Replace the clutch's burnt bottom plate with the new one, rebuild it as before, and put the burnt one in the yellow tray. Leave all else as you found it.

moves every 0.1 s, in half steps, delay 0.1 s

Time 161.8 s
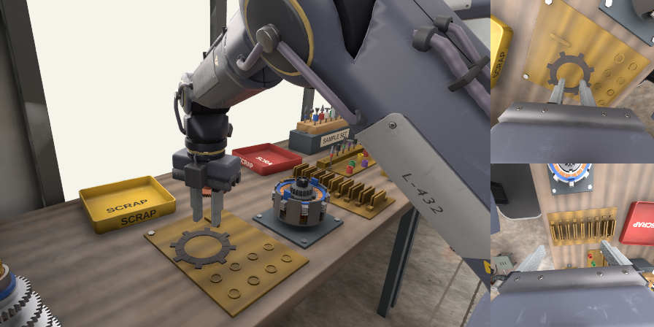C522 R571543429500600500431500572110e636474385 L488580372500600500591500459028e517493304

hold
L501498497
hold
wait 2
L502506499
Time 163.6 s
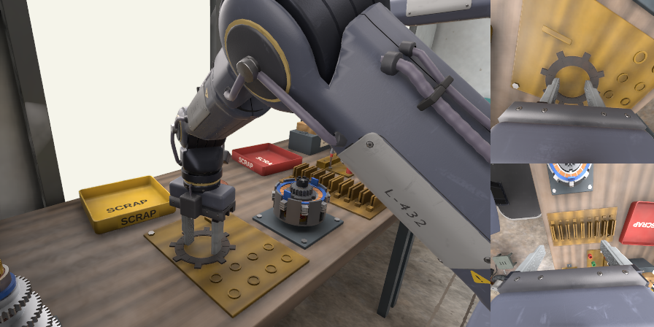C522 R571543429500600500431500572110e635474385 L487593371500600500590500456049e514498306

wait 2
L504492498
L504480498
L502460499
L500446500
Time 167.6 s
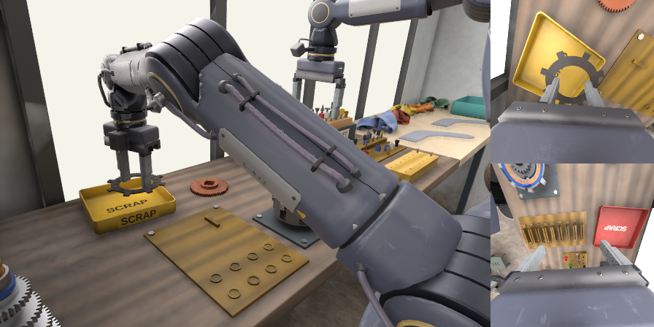C522 R550543450500600500431500572110e614474405 L445577404500600500590500456050e490511340

L481558511
L491556504
L496548502
L500534500
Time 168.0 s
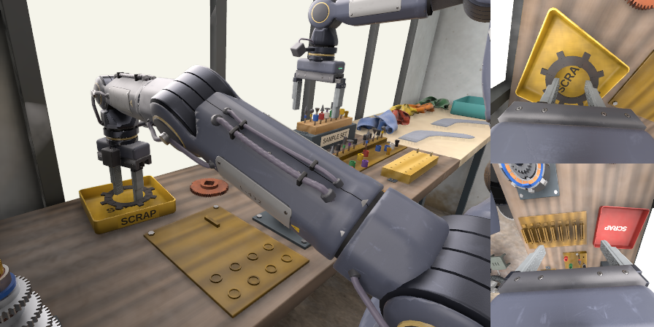C522 R550543450500600500431500572110e614474405 L440588407500600500590500456050e489523346

L502520499
L502508499
L502502499
hold
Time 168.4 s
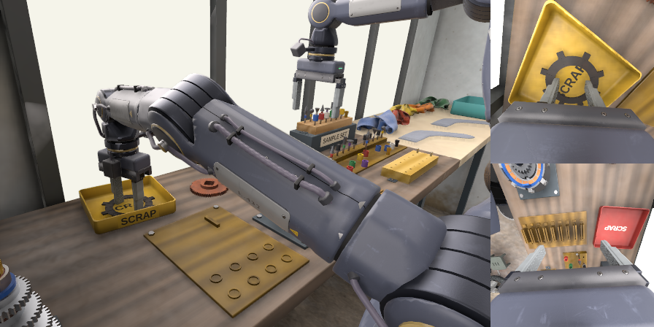C522 R550543450500600500431500572110e614474405 L439593408500600500590500456050e488525346

hold
L501498497500500500490
L501498497500500500490
L504498498500500500490
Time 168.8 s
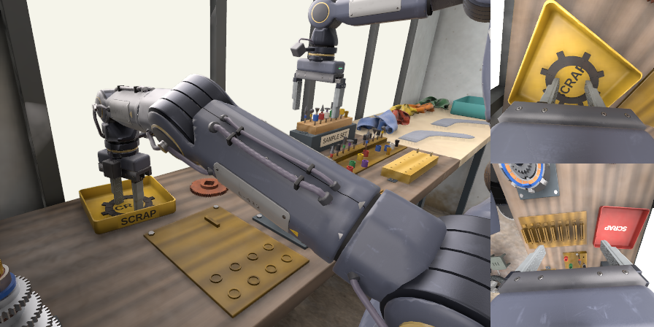C522 R550543450500600500431500572110e614474405 L439593408500600500590500456050e488525347

L504498498
L502498499500500500493
hold
hold
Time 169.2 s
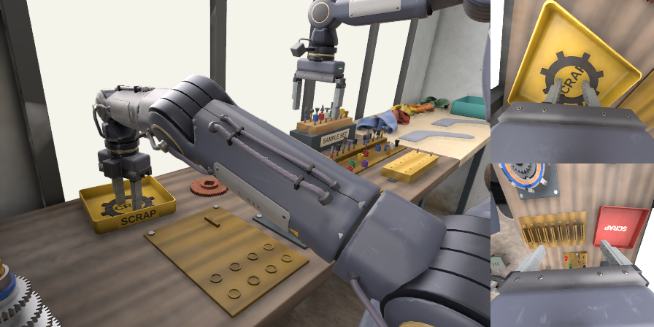C522 R550543450500600500431500572110e614474405 L439593408500600500590500456040e488525347

hold
hold
hold
L503486496
L503470496500500500540
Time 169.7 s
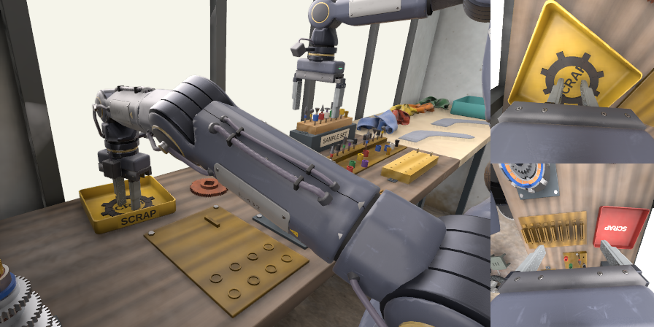C522 R550543450500600500431500572110e614474405 L439593408500600500590500456033e488525347

L506448495500500500540
L513432490500500500540
L521414479501500502540
L530408470500500500540
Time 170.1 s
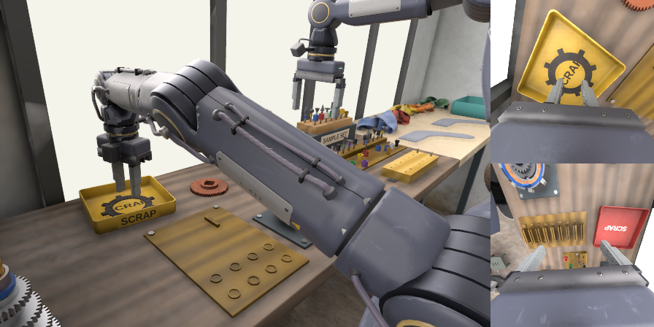C522 R550543450500600500431500572110e614474405 L441582406500600500590500456042e489520346

L541406461500500500540
L548410453500500500540
L548422453500500500538
L546430456
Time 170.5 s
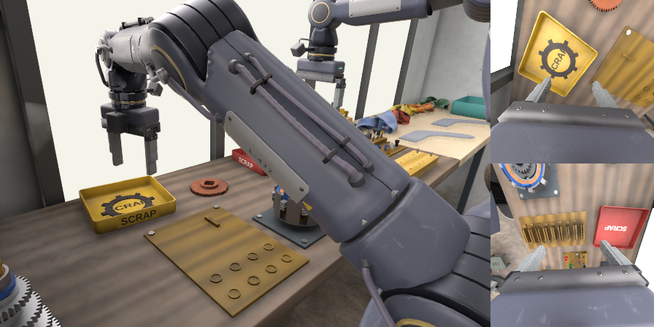C522 R550543450500600500431500572110e614474405 L449564398499600500590501456090e493503335

L536450468
L521470479
L510486489
hold
